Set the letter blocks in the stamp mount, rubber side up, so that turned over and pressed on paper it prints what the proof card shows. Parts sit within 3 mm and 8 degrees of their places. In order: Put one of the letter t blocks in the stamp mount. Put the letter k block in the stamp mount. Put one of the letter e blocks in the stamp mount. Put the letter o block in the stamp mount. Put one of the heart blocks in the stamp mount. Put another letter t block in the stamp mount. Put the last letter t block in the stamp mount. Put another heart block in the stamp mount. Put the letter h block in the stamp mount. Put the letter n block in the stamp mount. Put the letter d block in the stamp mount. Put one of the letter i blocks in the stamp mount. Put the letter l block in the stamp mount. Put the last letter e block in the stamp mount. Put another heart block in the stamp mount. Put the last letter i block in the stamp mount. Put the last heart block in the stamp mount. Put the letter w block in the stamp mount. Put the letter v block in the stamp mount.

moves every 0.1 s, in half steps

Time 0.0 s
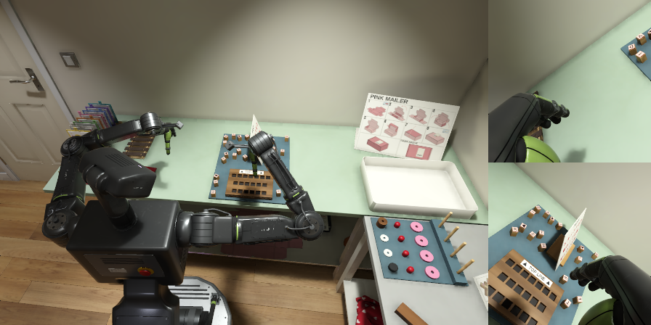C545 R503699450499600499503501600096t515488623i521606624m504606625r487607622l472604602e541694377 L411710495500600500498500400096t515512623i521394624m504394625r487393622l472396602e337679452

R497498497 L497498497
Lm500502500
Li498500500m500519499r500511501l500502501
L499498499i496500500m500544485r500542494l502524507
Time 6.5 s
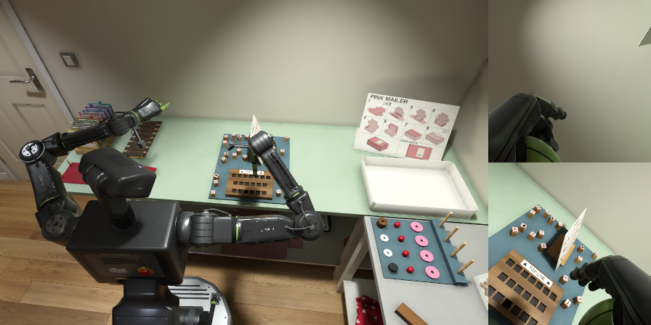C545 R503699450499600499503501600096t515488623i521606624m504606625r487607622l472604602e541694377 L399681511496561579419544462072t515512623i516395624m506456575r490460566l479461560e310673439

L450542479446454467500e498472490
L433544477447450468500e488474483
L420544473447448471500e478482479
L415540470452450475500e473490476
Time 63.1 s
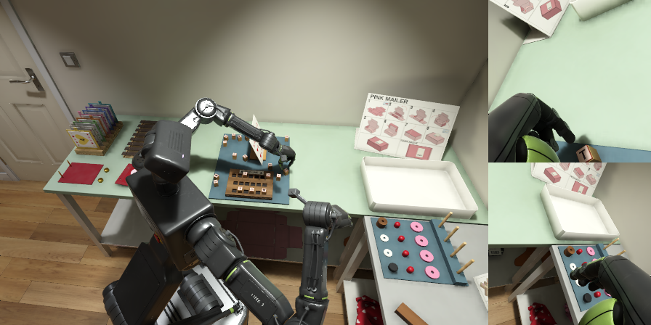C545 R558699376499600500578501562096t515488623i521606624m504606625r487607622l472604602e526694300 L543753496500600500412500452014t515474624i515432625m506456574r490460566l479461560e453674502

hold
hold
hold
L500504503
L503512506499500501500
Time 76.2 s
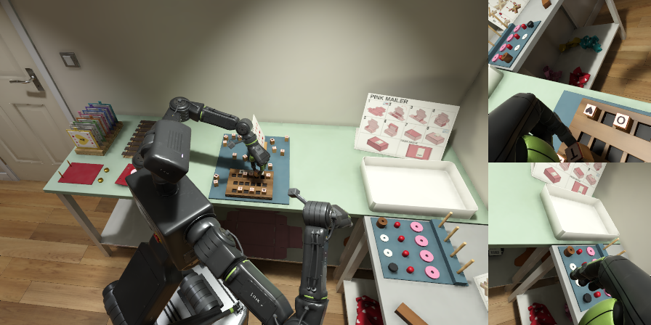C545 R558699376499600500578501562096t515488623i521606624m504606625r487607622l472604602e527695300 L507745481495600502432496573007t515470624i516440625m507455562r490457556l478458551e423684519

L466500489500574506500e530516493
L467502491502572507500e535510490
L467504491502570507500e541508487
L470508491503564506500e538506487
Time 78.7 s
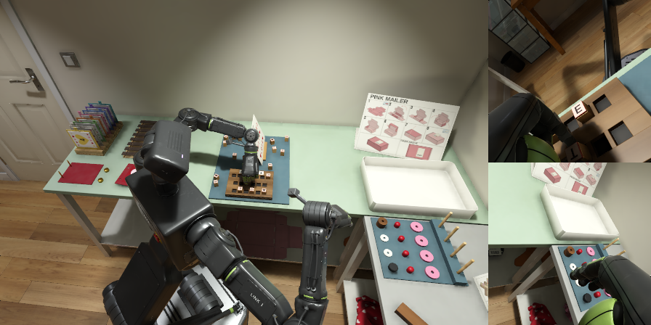C545 R558699376499600500578501562096t515488623i521606624m504606625r487607622l472604602e526694300 L495758478501600501510499600007t515470624i516440625m507455562r490457556l478458551e430696517

hold
hold
Lt502486496i502512496
Lt501494499i501506499
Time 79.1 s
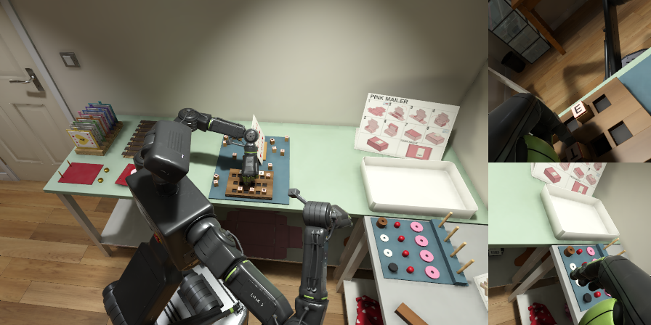C545 R558699376499600500578501562096t515488623i521606624m504606625r487607622l472604602e526694300 L495758478501600501510499600007t515470624i516440625m507455562r490457556l478458551e430696517

Lt500501500i500499500
Lt500503500i500498500
Lt500505500i500496500
Lt500505500i500493500m500500502r500502502l500501501
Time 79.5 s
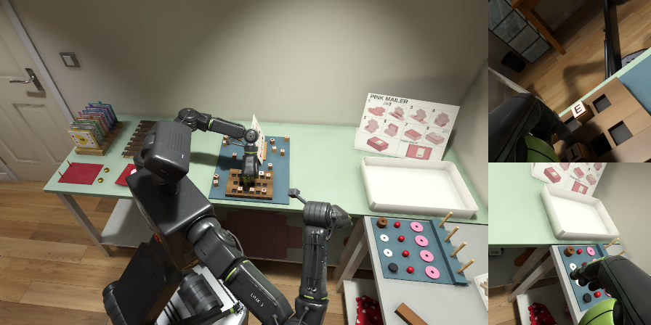C545 R558699376499600500578501562096t515488623i521606624m504606625r487607622l472604602e526694300 L495758478501600501510499600013t515474624i516437626m507455562r490458556l478458551e430696517

Lt500503500m500501507r500502506l501502505
Lt500499500i500497500m500501505r500500505l500501504
L497496500t500499500m500500506r500500503l501502504
L497480500t500499500m499499504r500500502l500501504e499484501
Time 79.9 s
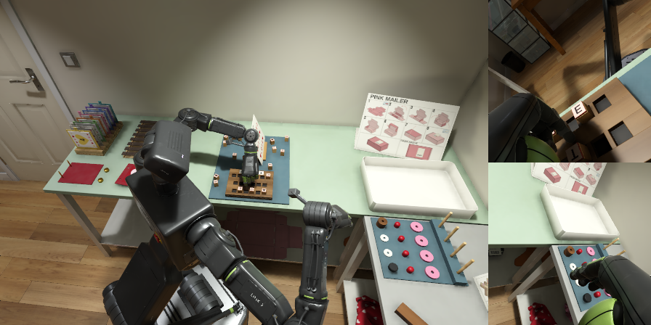C545 R558699376499600500578501562096t515488623i521606624m504606625r487607622l472604602e526694300 L495758478501600501510499600016t515475624i516432626m507456569r490459561l478460556e430696517

L497458500
L479452507500484500500m500500502r500500502
L452462515500462500500m500500502r500500502l501500502
L431476522499448499500
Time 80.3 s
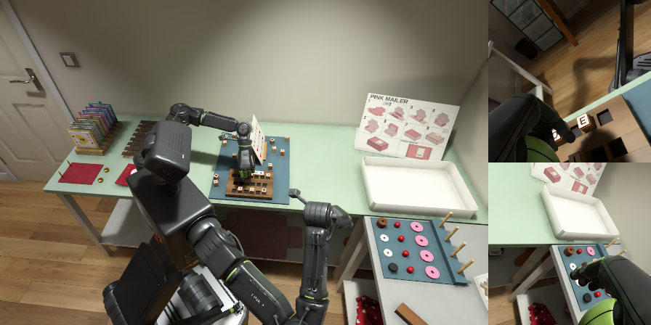C545 R558700376499600500578501562096t515488623i521606624m504606625r487607622l472604602e526694300 L489749480501600501491499600016t515475624i516432626m506456572r490459564l479461559e421691520

L421486524499440499500m500500502r500500502e372486517
L420496525500436500500e367486505
L421502524499436501500m500501501r500501501e368494492
L425504522497438500500m500501501e374500481
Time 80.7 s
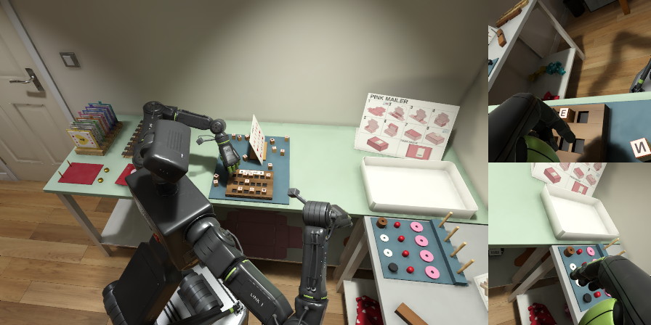C545 R557699376499600500578501562096t515488623i521606624m504606625r487607622l472604602e527695300 L474749485501600501451499587016t515475624i516432626m506456574r490459565l479461560e392689521

L428506522497442500500
L435508521499448501500
L445510516500456500500
L459514513500468500500
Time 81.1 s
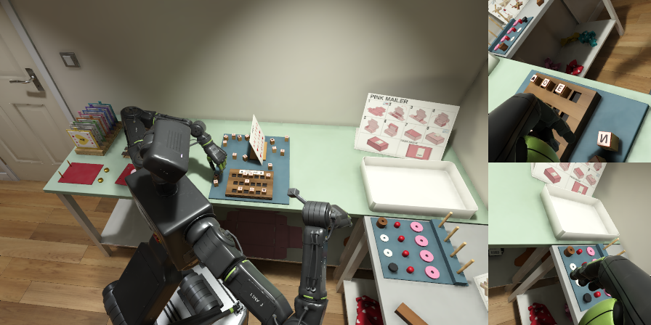C545 R557699376499600500578501562096t515488623i521606624m504606625r487607622l472604602e527695300 L458751489501600500419500559015t515475624i516432626m506457574r490460566l479461560e369690514

L472518509499478501500
L485512504499486501500
L494504503
hold
hold
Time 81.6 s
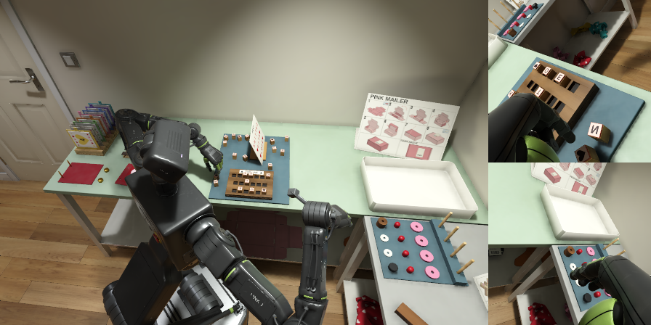C545 R557699376499600500578501562096t515488623i521606624m504606625r487607622l472604602e527695300 L456753490500600500414500552015t515475624i516432626m506457574r490460566l479461560e363691511

hold
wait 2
L503500500
hold
L500500500
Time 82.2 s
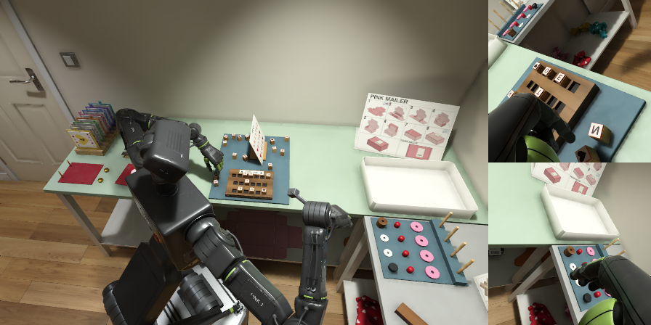C545 R557699376499600500578501562096t515488623i521606624m504606625r487607622l472604602e527695300 L456753490500600500415500552015t515475624i516432626m506457574r490460566l479461560e364691512

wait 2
L503506500t500502500i500498500
L508514500501500501500
L507522501i499498500
L503528503
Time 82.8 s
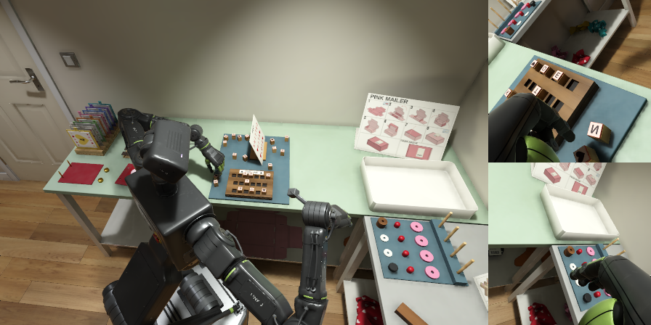C545 R557699376499600500578501562096t515488623i521606624m504606625r487607622l472604602e527695300 L457756490499600500415499552018t515476624i516430626m506457574r490460566l479461560e366691513

L501528501
L500522500
L499510499
hold
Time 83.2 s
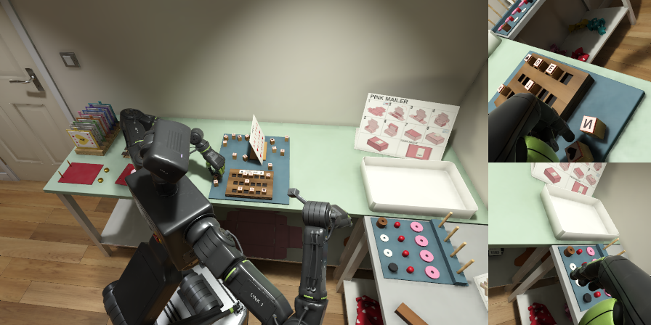C545 R557699376499600500578501562096t515488623i521606624m504606625r487607622l472604602e527695300 L457761490499600500415499552018t515477624i515430626m506457574r490460566l479461560e367692513

hold
hold
Lt500494500i500507500
hold
Li501508499
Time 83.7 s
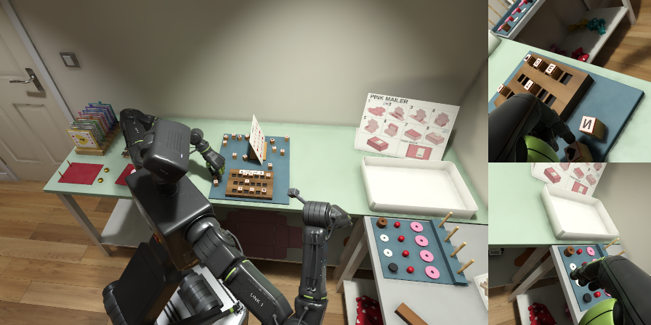C545 R557699376499600500578501562096t515488623i521606624m504606625r487607622l472604602e527695300 L457761490499600500415499552014t515474624i515433626m506457574r490460566l479461560e367692513

Lt500495500i501508499
Lt500496500
Lt500498499i500503499
Lt501492497i501507497m500500498r500499499l500500498
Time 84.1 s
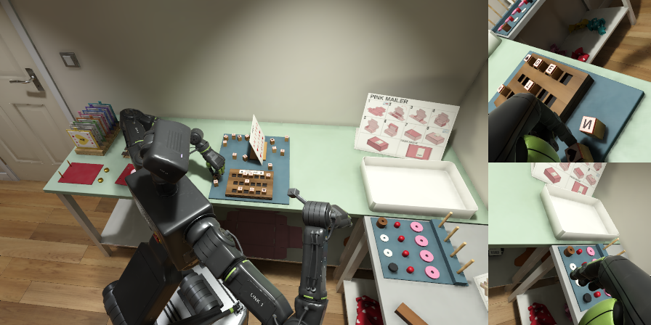C545 R557699376499600500578501562096t515488623i521606624m504606625r487607622l472604602e527695300 L457761490499600500415499552008t515471625i515439626m506457574r490460566l479461560e367692513

Lt501487496i502512496m500500497r500500497l500500497
Lt501486496i502513496
Lt501486496m500500497r500500497l501500497
L500486500m500500497r500500497
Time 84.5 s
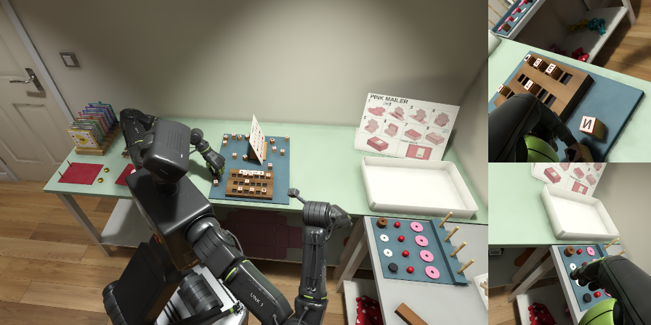C545 R557699376499600500578501562096t515488623i521606624m504606625r487607622l472604602e527695300 L457761490499600500415499552007t515470624i516440625m506456571r491460563l479461557e367692513

L500460500m500500497l501499498
L515440496499492501500i502513495m500500497r499500497l500500498
L541436484497480506500
L568448474496466510500m500500497r500499497l500500498
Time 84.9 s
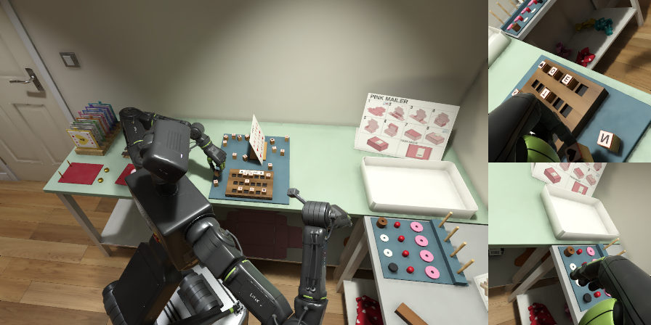C545 R557699376499600500578501562096t515488623i521606624m504606625r487607622l472604602e527695300 L461750489498600499411498546007t515470624i516440625m507456568r490460559l479461554e369690514

L587468465495456511500e604478537
L590490465494456509500i502513496m500500497r500499498l500499498e614478532
L576508471496462507500
L549524478497474506500m500499497r499499499l500499499
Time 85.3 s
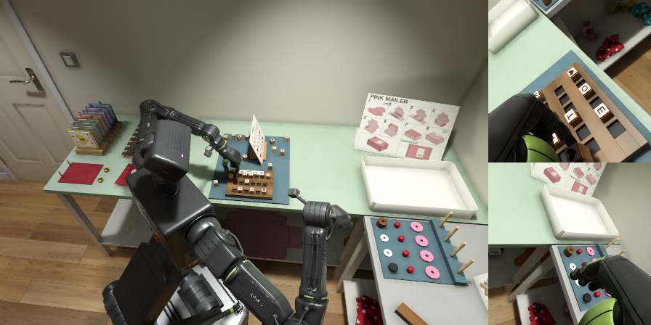C545 R558699376499600500579501562096t515488623i521606624m504606625r487607622l472604602e527695300 L479747481491599494402492517007t515470624i516440625m507456565r490459557l479460552e392687521

L520536491499488501500
L501530499
L494514500r500498499l500499499
L496502501500500500500
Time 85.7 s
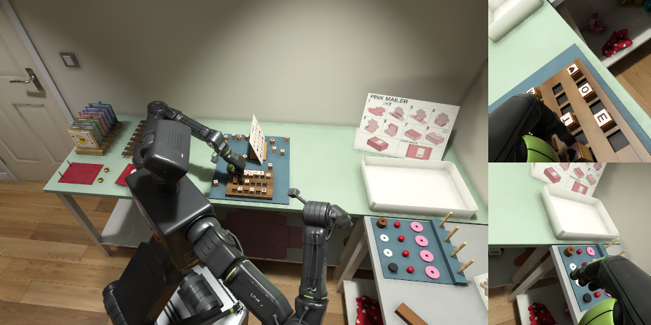C545 R557699376499600500578501562096t515488623i521606624m504606625r487607622l472604602e527695300 L482753480490599493401491512007t515470624i516440625m507455563r490458556l478459551e396689522

hold
hold
L499502499500498500500
L499506499
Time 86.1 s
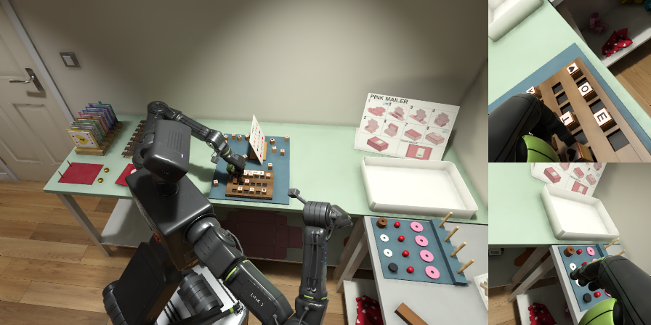C545 R558699376499600500578501562096t515488623i521606624m504606625r487607622l472604602e527695300 L482753480490599493401491512007t515470624i516440625m507455563r490457556l478458551e396689522

L499508499499496501500
L499510499
L499508501500498500500
L501504504
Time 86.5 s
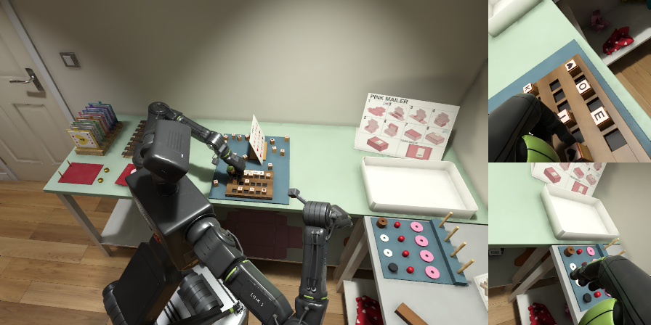C545 R558699376499600500578501562096t515488623i521606624m504606625r487607622l472604602e527695300 L482756480489599492401490510007t515470624i516440625m507455563r490457556l478458551e397690522

L500504503504500493500
L494506497511500486500
L491506494511500486500
L493506496507500490500
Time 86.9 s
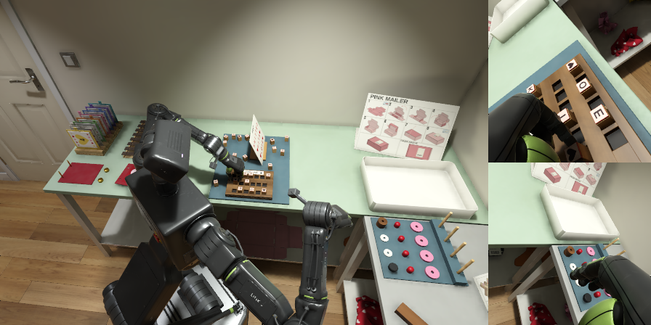C545 R558699376499600500578501562096t515488623i521606624m504606625r487607622l472604602e527695300 L482757480497600498400497509007t515470624i516440625m507455563r490457556l478458551e395692521

L497506497504500496500
L499504499501500499500
hold
hold
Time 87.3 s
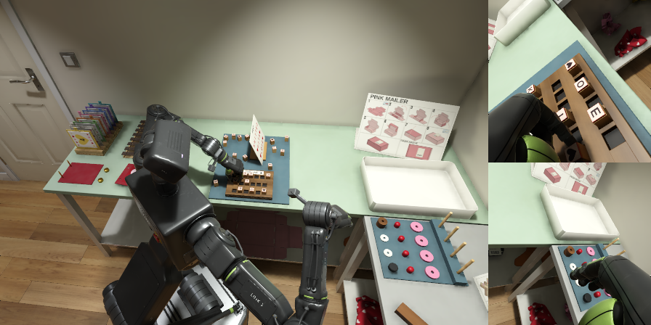C545 R558699376499600500578501562096t515488623i521606624m504606625r487607622l472604602e527695300 L482758479499600500400499509007t515470624i516440625m507455563r490457556l478458551e394693521

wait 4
L497500500
hold
hold
Lt501493498i501507498
Lt501500500i500501500
Lt500502500i500498500
Lt500504500i500496500
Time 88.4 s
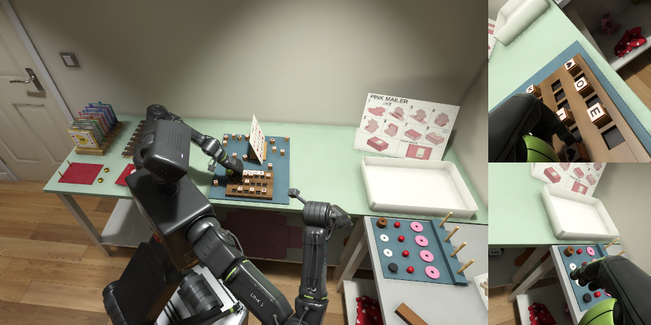C545 R558699376499600500578501562096t515488623i521606624m504606625r487607622l472604602e527695300 L481758479499600500400499509010t515471624i515438626m507455563r490457556l478458551e394693521

Lt500504500
L499498501i500497500
Lt500501500i500497500m500501505r500502503l500501504
Lm500502507l500501503
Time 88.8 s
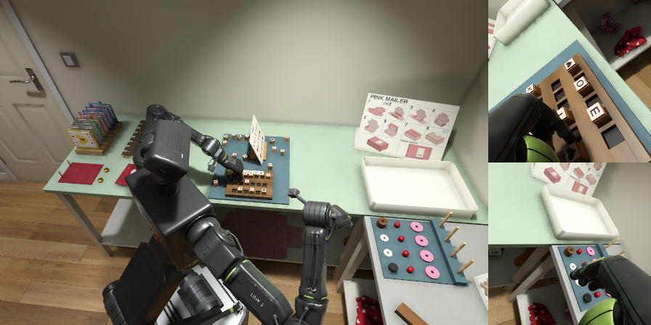C545 R558699376499600500578501562096t515488623i521606624m504606625r487607622l472604602e527695300 L481758479499600500400499509015t515474624i515434625m507456565r490458557l478459552e394693521

L499486501m500501509r500502507l501502506
L497466500m500500504r500501504l500500503
L493456516499492499500m499499504l500499503
L487458545494480500500r500500502l500500502
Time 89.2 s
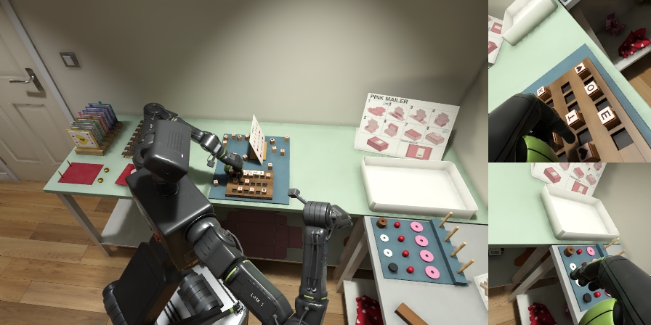C545 R558699376499600500578501562096t515488623i521606624m504606625r487607622l472604602e527695300 L481752482500600498400500504015t515474624i516433626m506457572r490459562l478459557e392691521

L484468571490468499500i499500500e447482488
L489484589487460499500m500500502r500500502
L499496596484454499500r500500502l501500501
L513502596484452496500r500500502l501500501
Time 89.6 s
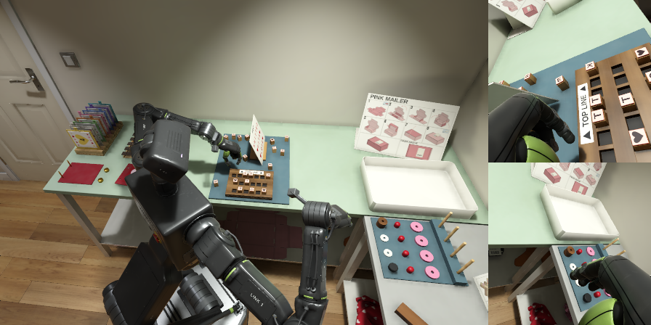C545 R557699376499600500578501562096t515488623i521606624m504606625r487607622l472604602e527695300 L479749501503599488404499473015t515474624i515432626m506457574r490460565l478460558e382689519

L524504590486454495500
L534506580487456493500l500501501
L539508566490462493500
L538510553493470493500
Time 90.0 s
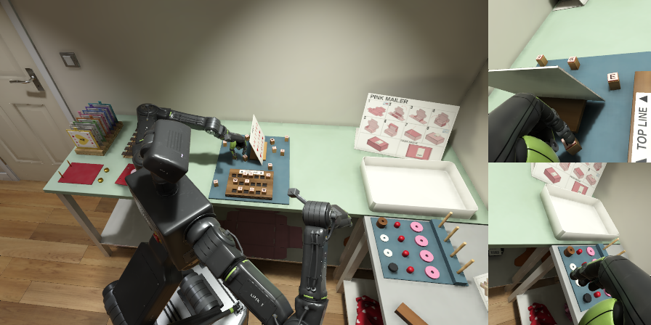C545 R557699376499600500578501562096t515488623i521606624m504606625r487607622l472604602e527695300 L487751517512597481416500445015t515474624i515432626m506457574r490460566l478461560e385690520

L530512538496478496500
L523514525497484497500e526504505
L514512514499490499500e518498504
L504504507500496497500
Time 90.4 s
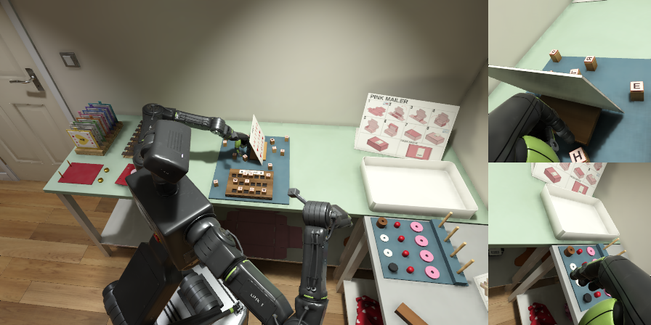C545 R558699376499600500578501562096t515488623i521606624m504606625r487607622l472604602e526695300 L492753522516597480422499437015t515474624i515432626m506457574r490460566l478461560e390691521

hold
hold
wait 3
L500498497
hold
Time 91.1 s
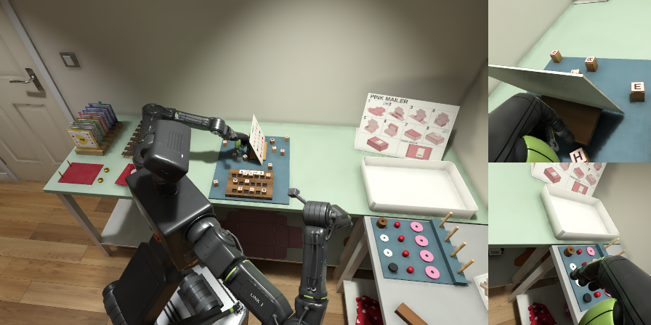C545 R558699376499600500578501562096t515488623i521606624m504606625r487607622l472604602e526694300 L492753522516597480422500437015t515474624i515432626m506457574r490460566l478461560e390691521

L499498499
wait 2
L497504506500498500500
L499512510
L500522508
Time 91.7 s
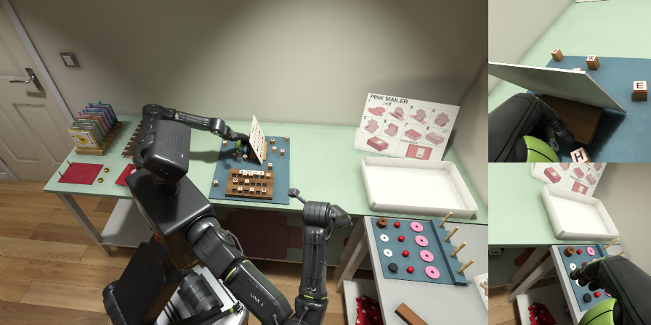C545 R558699376499600500578501562096t515488623i521606624m504606625r487607622l472604602e526694300 L492755523517597480423500436015t515474624i515432626m506457574r490460566l478461560e390692521

L499528504
L499526501
L499520499
L500510500500500500500
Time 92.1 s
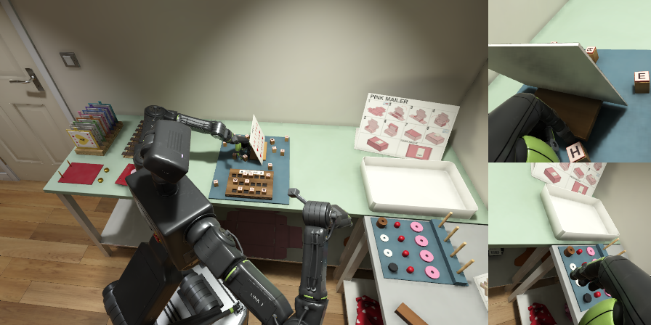C545 R558699376499600500578501562096t515488623i521606624m504606625r487607622l472604602e526695300 L492760524516597480423500436015t515474624i515432626m506457574r490460566l478461560e391694521

hold
L497498500
hold
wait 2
Lt500496501i501506500
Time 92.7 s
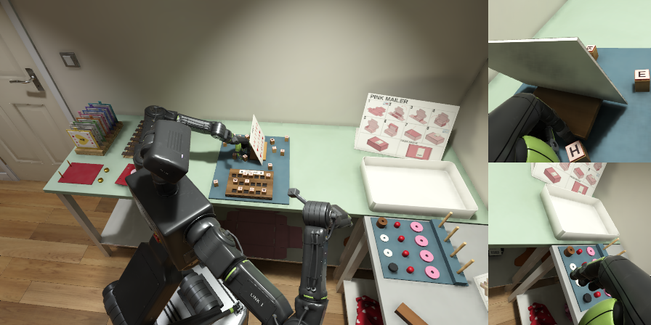C545 R558699376499600500578501562096t515488623i521606624m504606625r487607622l472604602e526694300 L492761524516597480423500436015t515474624i515432626m506457574r490460566l478461560e391694521

hold
Lt500496500i501506500
Lt500494500i500506500
Lt500498499i500502499
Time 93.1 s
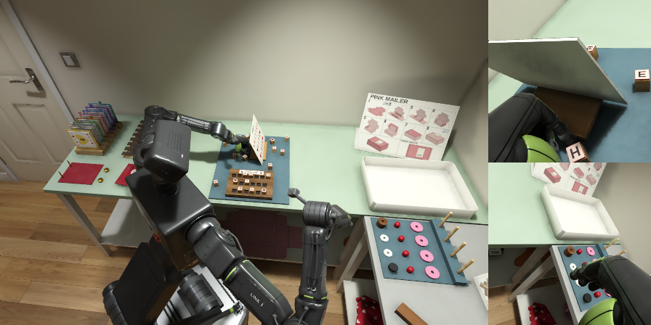C545 R558699376499600500578501562096t515488623i521606624m504606625r487607622l472604602e526694300 L492761524516597480423500436008t515470625i515438626m506456574r490460566l478461560e391694521

Lt500493498i500506498m500500499l501500499
Lt501489497i502511496m500500497r500500497l501500497
Lt501485495i502515495
L499486499m500500497r500500497
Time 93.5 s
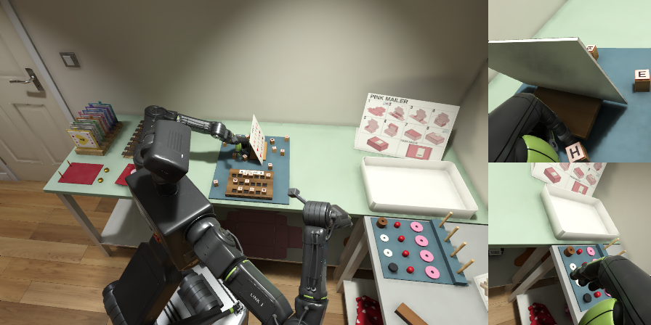C545 R558699376499600500578501562096t515488623i521606624m504606625r487607622l472604602e526694300 L492761524516597480423500436006t515469624i515439625m506456572r490460563l479461557e391694521

L499462499t501485496m500500497r500500497l501500497
L491444494501508501500m500500497
L479440485503524500500m500500497r500500497
L466450475503542500500m500500497r500500497l500500498
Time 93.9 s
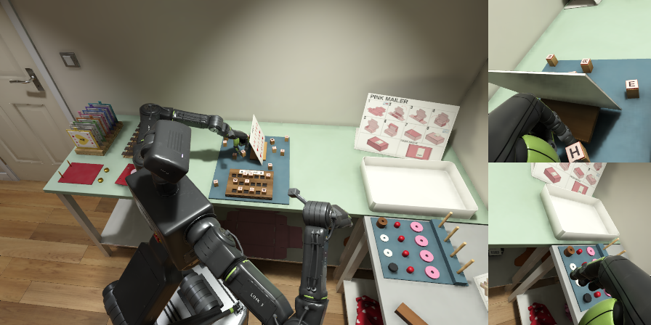C545 R558699376499600500578501562096t515488623i521606624m504606625r487607622l472604602e526694300 L490751522514597480418500443006t515469624i515439625m506456569r490460561l479461555e388691520

L456470465504558501500
L454484461504566501500m500500497r500499497l500499498
L460492458504570501500
L467494457504570501500m500500497l500499499
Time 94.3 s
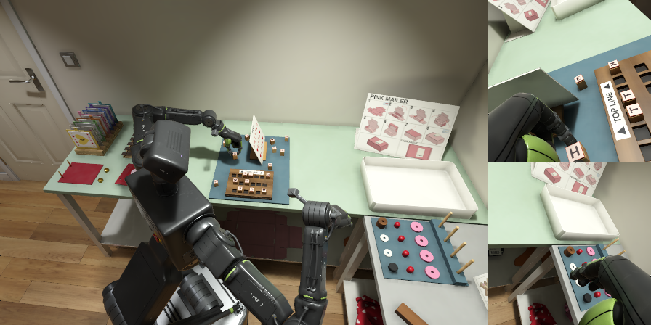C545 R557699376499600500578501562096t515488623i521606624m504606625r487607622l472604602e526694300 L480747513502598479400501492006t515469624i515439625m506456565r491459557l479460552e380690519

L474494455504572501500e509498506
L480494455504572501500m500499498r499499499l500499499e523498508
L487496454506572503500e535498509
L494496452506570503500
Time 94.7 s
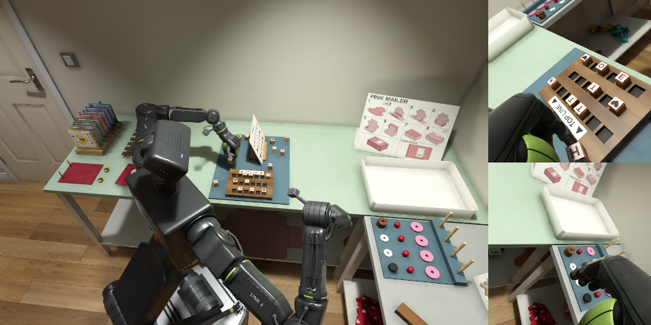C545 R557699376499600500579501562096t515488623i521606624m504606625r487607622l472604602e526695300 L476746503491598485411498545007t515469624i515439625m506455563r490458556l478459551e384690520

L501494450504570501500r500498499l500499499
L506496450503570503500
L512496450503570503500
L519496452504570501500e589496506
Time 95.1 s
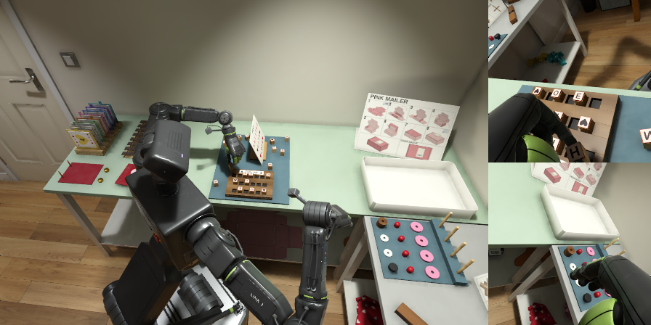C545 R558699376499600500578501562096t515488623i521606624m504606625r487607622l472604602e527695300 L477745492484599495446496584007t515469624i515439625m506455563r490457556l478458550e399691522

L525498449504570501500e596494499
L530500449504566501500e600498491
L535504450503564503500e602502484
L533510457503556503500e593504479
